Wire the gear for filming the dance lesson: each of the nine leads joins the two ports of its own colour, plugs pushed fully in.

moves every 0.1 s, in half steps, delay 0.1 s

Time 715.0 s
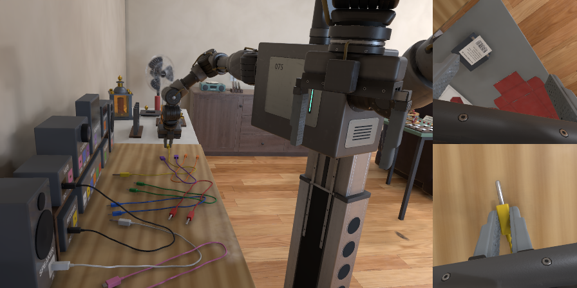C517 R446628638488590542596500527014e494519623 L543532352500600500577500436110e604461348

hold
hold
R503494499
R503460493
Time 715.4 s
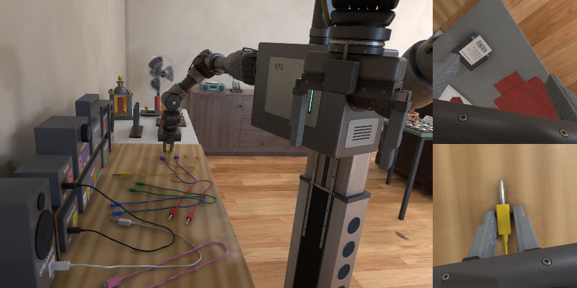C517 R446632638488590542596500527023e491520622 L543532352500600500577500436110e604461348

R502428488
R502436490
R502468494
hold
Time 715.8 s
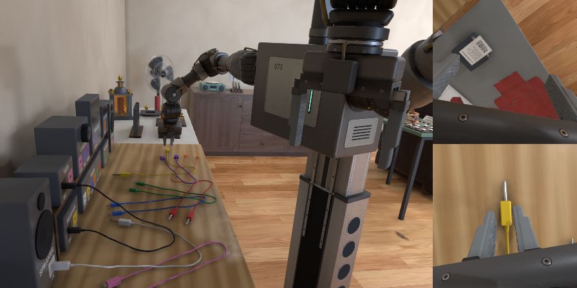C517 R447621636488590542596500527023e498518625 L543532352500600500577500436110e604461348

hold
hold
hold
hold
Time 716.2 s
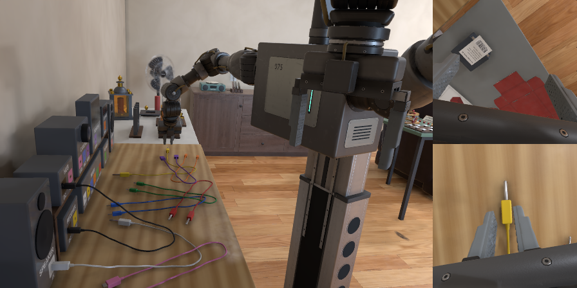C517 R446621636488590542596500527023e498518625 L543532352500600500577500436110e604461348

R503500499
hold
hold
R500500500
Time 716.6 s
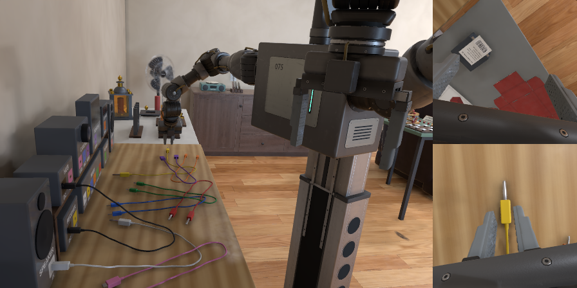C517 R447621636488590542596500527023e498518625 L543532352500600500577500436110e604461348

hold
hold
R493476478500492500506
R482458452500482500500
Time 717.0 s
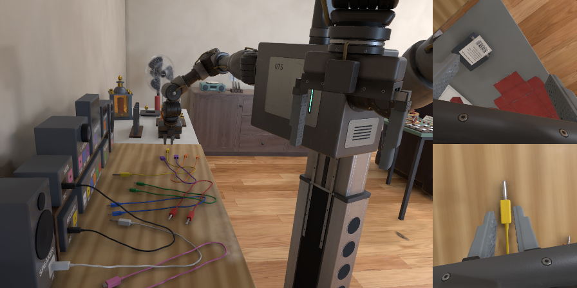C517 R446620635488590542596500528023e498518625 L543532352500600500577500436110e604461348

R468452417500468500500
R461462395500456500500
R453472377500450500500
R452482374500448500500
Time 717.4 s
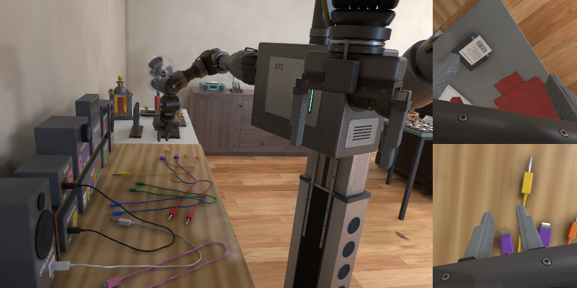C517 R439612616477590537585500552029e495517624 L543532352500600500577500436110e604461348

R451490372500448500500
R451496372500448500500
R453500371500448500500
R454502369500446500500
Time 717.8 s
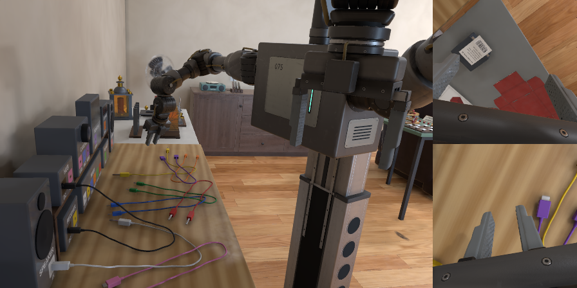C517 R430611592466590527562500578029e484519617 L543532352500600500577500436110e604461348

R454508369498446499500
R453514371498448499500e432506448
R456522376498450499500e435506445
R457528383499454502500
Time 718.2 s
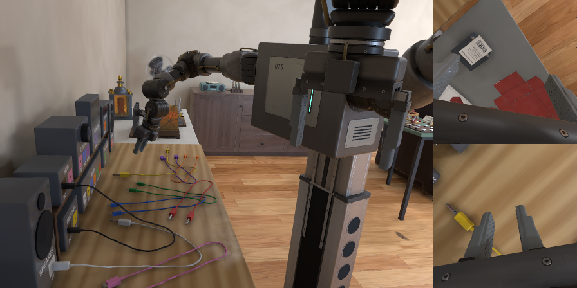C517 R421613566459590513531500595029e471521607 L543532352500600500577500436110e604461348

R471540409500462500500
R478544436499474502500
R491532469500486500500
hold
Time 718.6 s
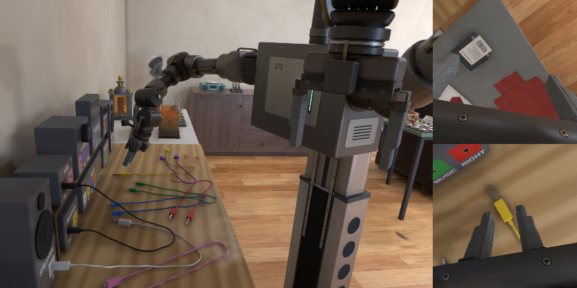C517 R416621552457590505512500599029e463524599 L543533352500600500577500436110e604461348

hold
hold
hold
R493514502
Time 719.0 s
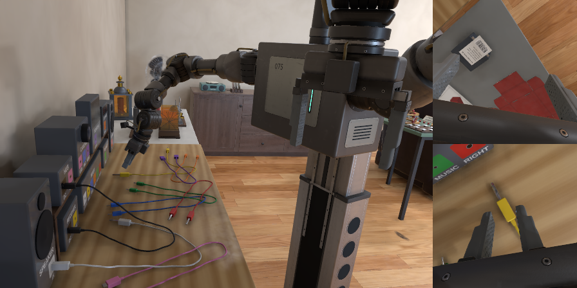C517 R416621552457590505511500599029e463524599 L543532352500600500577500436110e604461348

R489532502
R488542504
R493540502
R497534501
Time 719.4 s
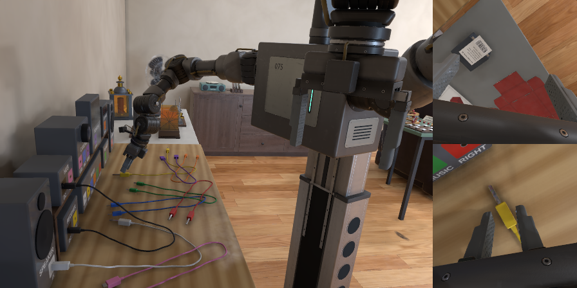C517 R414628553457590505511500599029e462527597 L543532352500600500577500436110e604461348

R500526500499500502500
R500516500
R500506500
hold
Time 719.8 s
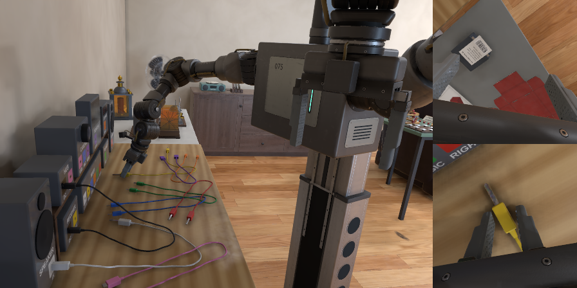C517 R414632553456590505512500599029e461529596 L543532352500600500577500436110e604461348

R502500501498500499471
hold
hold
hold
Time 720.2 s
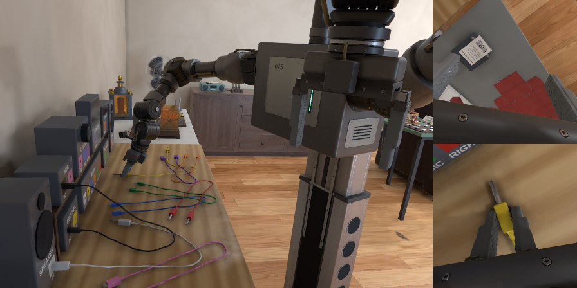C517 R414632553456590504511501599014e462529597 L543532352500600500577500436110e604461348

hold
hold
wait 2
R501474498502502501500
R504450500503504499500
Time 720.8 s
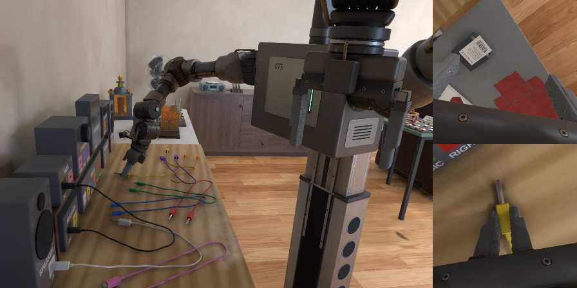C517 R414631553456590505512501599014e462529597 L543532352500600500577500436110e604461348

R518444503503516499500
R531458508500530500500
R531474508500548500500
R526486510500560500500e464496450
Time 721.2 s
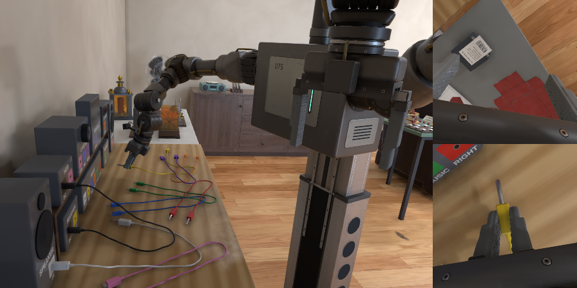C517 R419622554458590512529501596014e461526597 L543532352500600500577500436110e604461348

R529488509503568499500
R541486510503570499500e457494440
R558482512503570499500e459482439
R573480515502568501500e462464443
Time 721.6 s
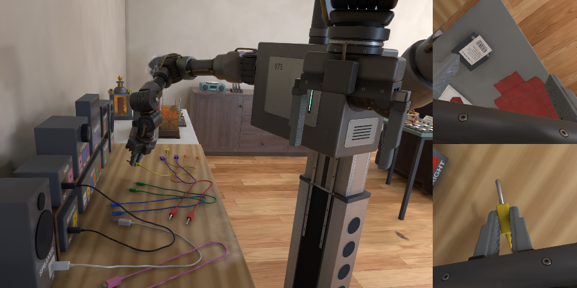C517 R427619556468590529568500573014e454524586 L543533352500600500577500436110e604461348

R585478520502568501500e467454447
R595478521501568498500e475452454
R602482524501566498500e481460465 L500500500
R605484528501562498500e490464477 Le500498500
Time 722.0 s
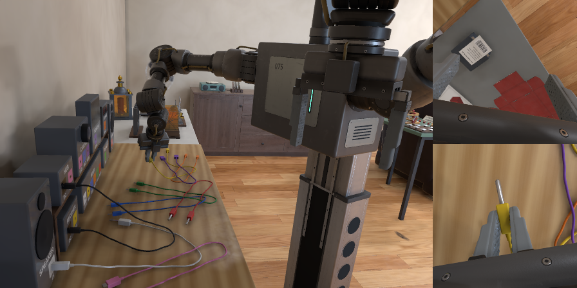C517 R444615559483590540593501537014e449516577 L543533352500600500577500436110e604461348

R607490533501558498500e498480493
R607494535501554498500e506494513
R605500538501550498500e513512527
R605504540501548498500e517514534
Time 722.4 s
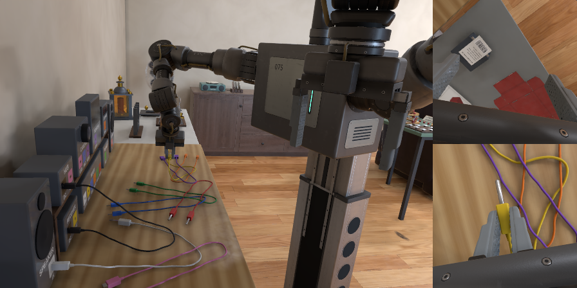C517 R464613566498590544600501502014e450514579 L543532352500600500577500436110e604461348

R601510543499544497500
R597512542499542497500
R595522543501540498500
R591532542500538500500
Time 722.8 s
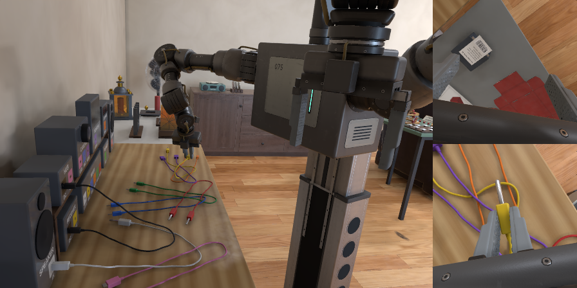C517 R483616574512590543596500473014e455518588 L543532352500600500577500436110e604461348

R571548532500532500500
R552564522500524500500e525552531
R527566513500514500500e519554518
R511556504498506499510e516546508
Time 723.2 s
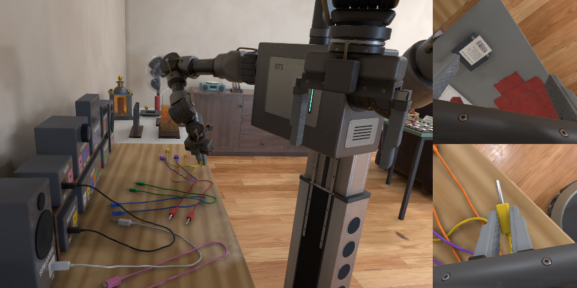C517 R494627579519590540590500457014e459528593 L543532352500600500577500436110e604461348

R500534500498502499509e508526501
hold
hold
hold
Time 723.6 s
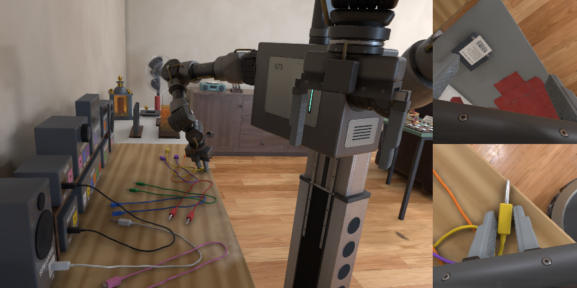C517 R494632579520590540590500456023e460531594 L543532352500600500577500436110e604461348

hold
R500494500
R497460492
R494428487
R494436487
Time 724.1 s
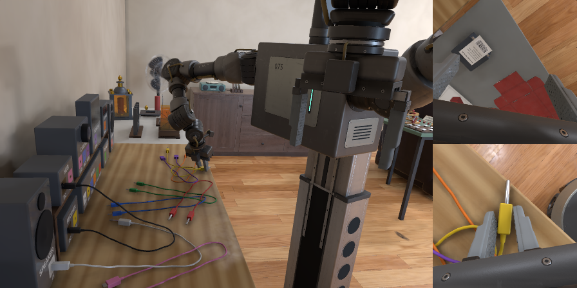C517 R493627578520590539590500456023e461528595 L543532352500600500577500436110e604461348

hold
R500494500
hold
hold
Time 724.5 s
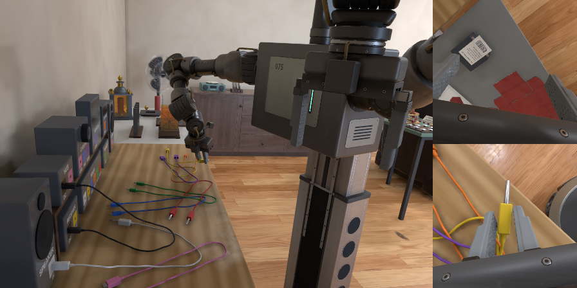C517 R493621577519590539590500456023e461526596 L543532352500600500577500436110e604461348

hold
hold
R488478487497488497503
R471460474490474492500
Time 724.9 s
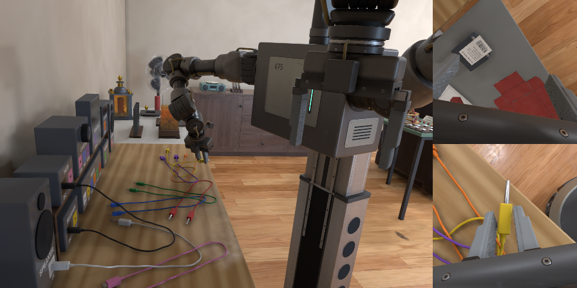C517 R493621577519590540590500456023e461525596 L543532352500600500577500436110e604461348

R452456458485460488500e490462494
R440466449482452485500e484462485
R432476442480446484500
R431484439479444483500
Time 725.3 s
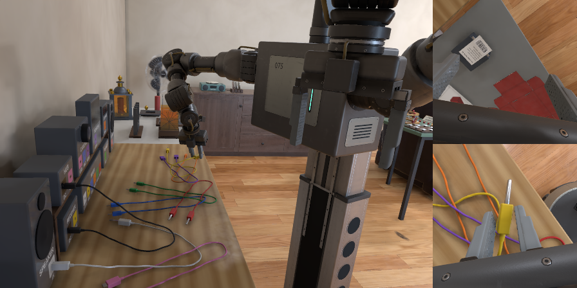C517 R483613569517592535598488483026e458519593 L543532352500600500577500436110e604461348

R431490435477442487500
R431496435476440489500
R430498432478440490500
R430500432480440490500e477488465
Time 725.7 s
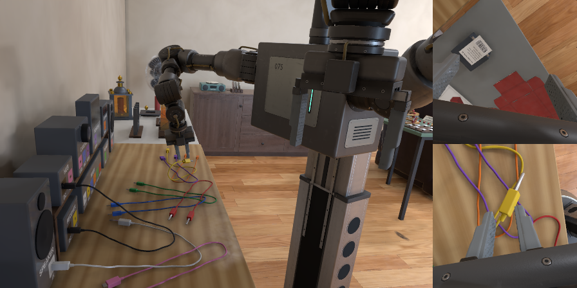C517 R470611556513595527595480524026e455516588 L543532352500600500577500436110e604461348

R430502430479440492500e478486464
R431504428478440496500
R430506426477440498500
R430510426479440498500
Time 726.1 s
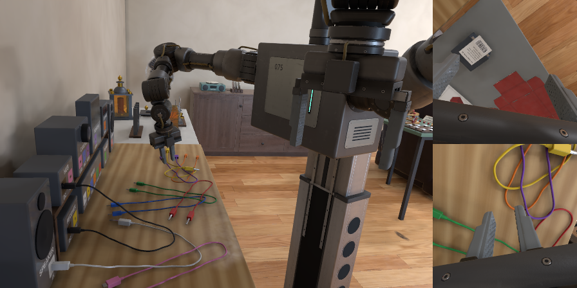C517 R457612543509598518577481562026e451515581 L543532352500600500577500436110e604461348

R431514428481440499500
R432516427482440502500
R436522428481440504500e482502457
R439528431483444506500e484508459
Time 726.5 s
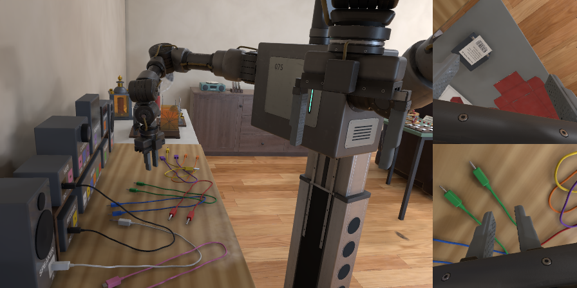C517 R443615528504600509546490588026e447516573 L543532352500600500577500436110e604461348

R450536446485454505500
R464540460490466505500
R481528478495480502500
hold
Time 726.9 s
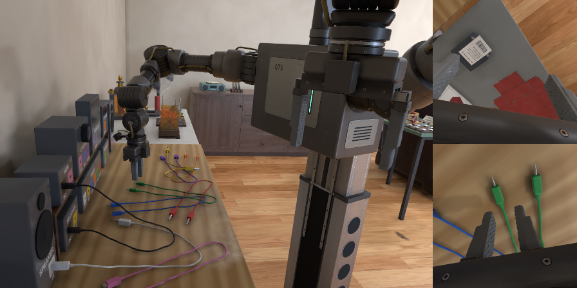C517 R434621518500600501519499598026e445519567 L543532352500600500577500436110e604461348

hold
R502500501
hold
R499510502
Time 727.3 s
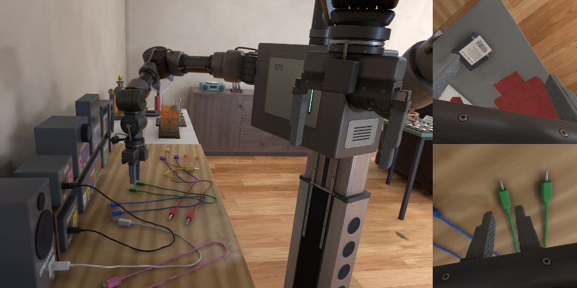C517 R434622518500600501517499599026e445519567 L543532352500600500577500436110e604461348

R494524504500498500500
R494536504
R494540504499498502500
R497538501497498501500
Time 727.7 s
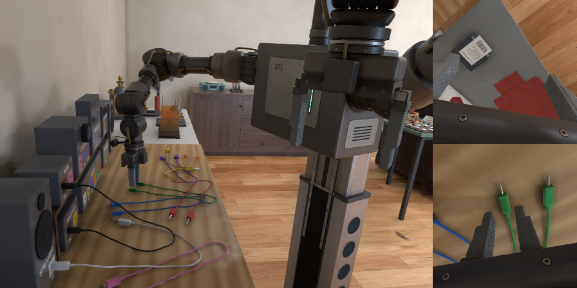C517 R433627518500600501516499599026e445523566 L543532352500600500577500436110e604461348

R499532502
R500520500
hold
R500502500
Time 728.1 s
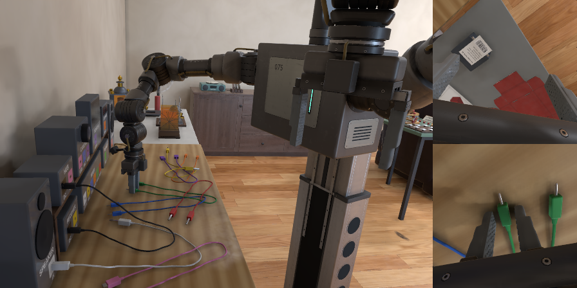C517 R433633519500600500515500599026e445526566 L543532352500600500577500436110e604461348

hold
R500500500500500500474
hold
hold
hold
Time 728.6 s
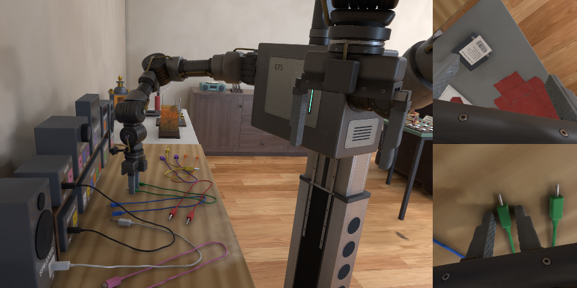C517 R433633519500600500515500599013e445526566 L543532352500600500577500436110e604461348

hold
hold
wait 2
R502474501
R506450496
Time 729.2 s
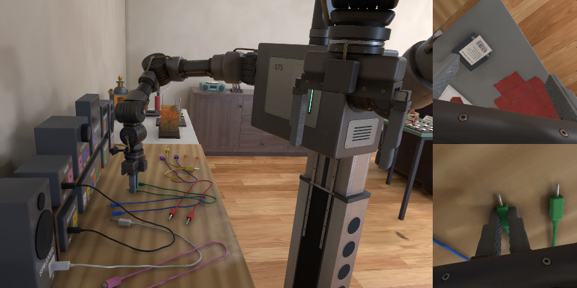C517 R433632519500600500515500599011e445525566 L543532352500600500577500436110e604461348

R523438479502494501500
R544446457503486499500e490466475
R561456438501470498500e485468451
R563464432501458498500e485476445
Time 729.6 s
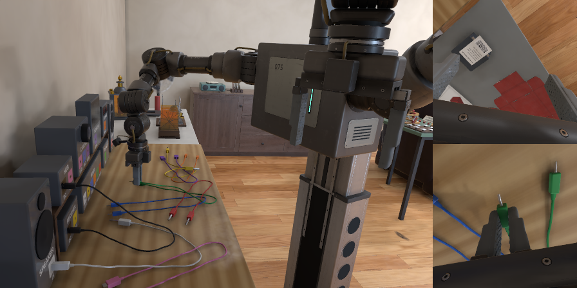C517 R438622513500600500509500600011e444520565 L543532353500600500577500436110e604461348

R566470429500450500500e483484433
R567472432500448500500
R570472430500448500500
R569474432501448498500
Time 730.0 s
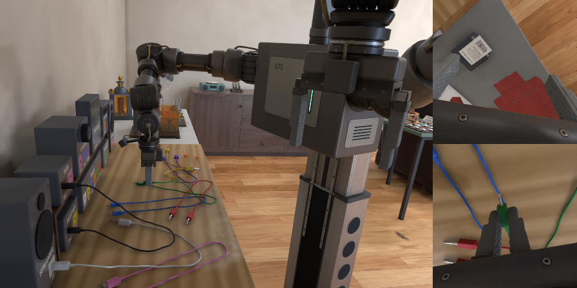C517 R453615498499600500472500596011e441515549 L543532352500600500577500436110e604461348

R572480431501450498500
R573484434501450498500
R575488433500450500500e502490400
R575492434500450500500
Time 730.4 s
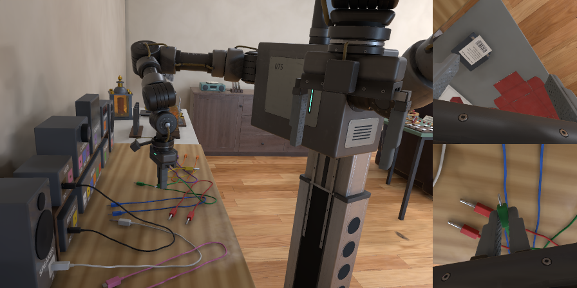C517 R467612485500600501441499581011e440514531 L543532352500600500577500436110e604461348

R576496435498450499500
R578502438499450497500
R578502438498450499500
R579506438500450500500
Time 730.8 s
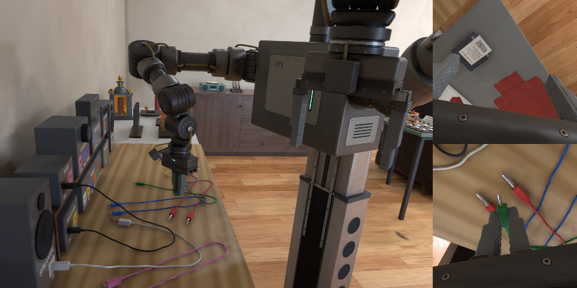C517 R481612473500600500418500557011e444515511 L543532352500600500577500436110e604460347

R579512440500450500500e539510393
R581516441500448500500
R580518443500448500500
R579520445500450500500
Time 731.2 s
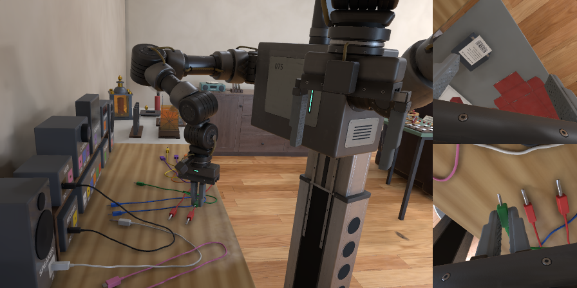C517 R497614461500600501403500525011e452517491 L543532352500600500577500436110e604461348

R578526447498450499500
R576532448498452499500
R564546456498460499500
R549558467500472500500
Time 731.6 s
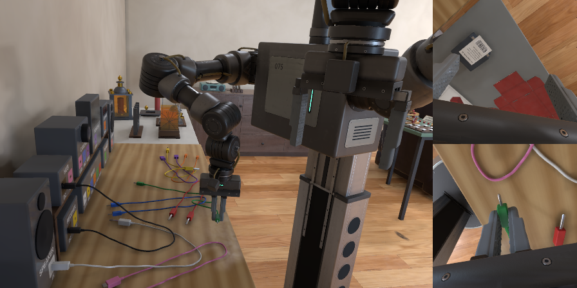C517 R511621451500600500400500494011e464524476 L543532352500600500577500436110e604461348

R526562482500486500500
R509552493500496500510
R500532500500500500509
hold
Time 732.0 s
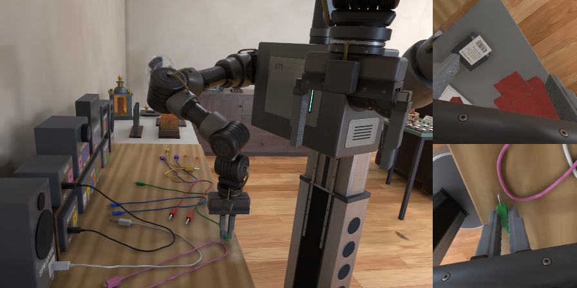C517 R515631449500600501401500487016e468533473 L543532352500600500577500436110e604461348

R500502500
R501494503
R499460508
R497426514e487436501
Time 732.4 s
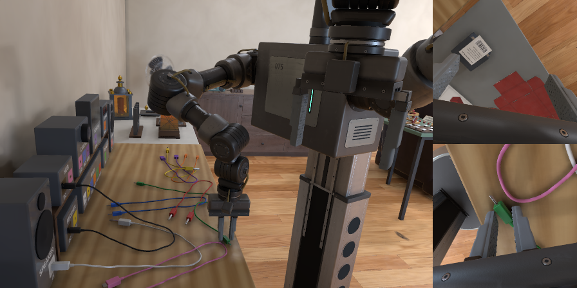C517 R515629449500600501401500487020e467531473 L543533352500600500577500436110e604461348

R498436512e489440500
Re496470499
R501496503
hold
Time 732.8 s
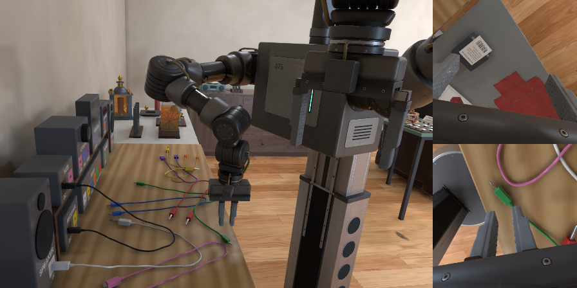C517 R515621451500600500401500488020e466524473 L543532352500600500577500436110e604461348

hold
R500500500
R496496499498500499509
R480480490494502500500
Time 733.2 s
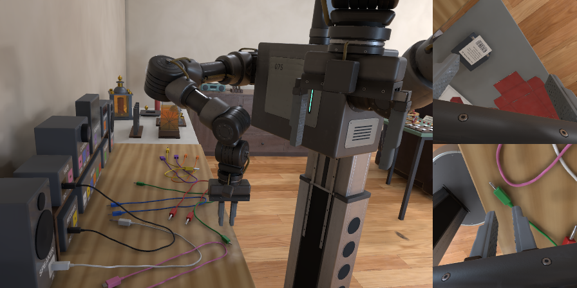C517 R515620451500600500401500488020e466523473 L543532352500600500577500436110e604461348

R453462482488504498500
R421458476477508498500
R395464477469512497500
R381474493460516498500
